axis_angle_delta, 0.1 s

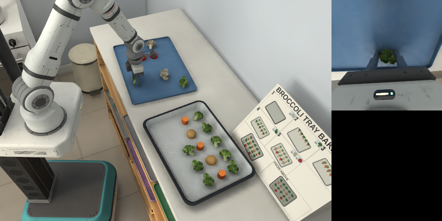R 404 304 22, 0 0 -100, 36 -93 0, 47. Base. Camera 514 -705 1030, 3 63 -78, 100 0 4

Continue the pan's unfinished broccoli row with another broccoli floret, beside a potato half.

position: 0.0 0.0 0.7; rotation: 0.38 -0.90 0.19 0.1; gripper: 4.3
base: 0.0 0.0 0.0
